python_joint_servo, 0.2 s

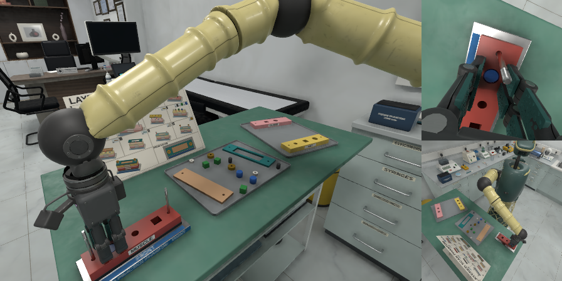R joints 113 -3 59 80 -60 -66 -5, 740 244 63, 1 0 -100, 97 -25 1, 29. Torso joints 627. Camera 404 385 431, 48 -75 -44, -85 -53 -2
arm.servo_j([1.966, -0.055, 1.034, 1.393, -1.044, -1.143, -0.092])
arm.gripper.move(0.029)
torso.move(0.627)

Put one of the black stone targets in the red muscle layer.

arm.servo_j([1.978, -0.047, 1.055, 1.393, -1.042, -1.169, -0.092])
